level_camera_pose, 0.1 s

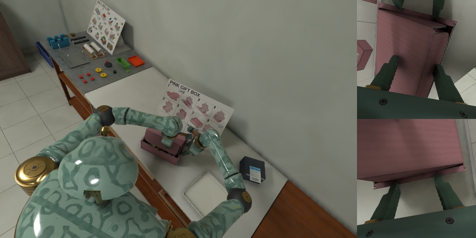R 191 893 531, -40 90 17, 41 1 91, 56. L 99 840 537, 10 97 23, -41 25 -88, 57. Base. Camera 981, 13 76 63, 99 -17 0
R548723383460590517541501591056 L525710384510597523459525412057 B500500500

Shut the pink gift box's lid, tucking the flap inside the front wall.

R548724383460590517541501591056 L526713386510597523459525412057
